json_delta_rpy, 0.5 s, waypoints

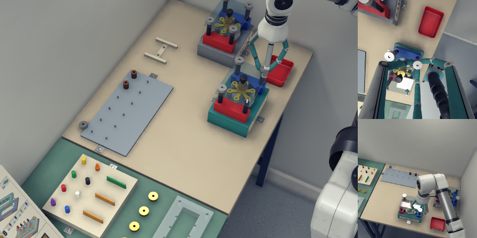R 401 -365 143, 0 1 -100, -99 14 0, 21, tips 0 -16 199, 15 8 199, -15 9 199. Base. Camera 48 793 1439, 29 -53 -80, -85 -52 4

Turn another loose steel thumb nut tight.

{"arm": {"position": {"x": -1.0, "y": -0.8, "z": -0.5}, "rotation": {"roll": -0.2, "pitch": -0.1, "yaw": -70.5}, "grip": 0.03, "thumb": {"thumb_x": 0.0, "thumb_y": 17.0, "thumb_z": -6.0}, "index": {"index_x": -22.5, "index_y": -10.8, "index_z": -9.0}, "middle": {"middle_x": 20.7, "middle_y": -13.2, "middle_z": -9.0}}, "base": {"forward": 0.0, "left": 0.1, "turn_left": 0.0}}
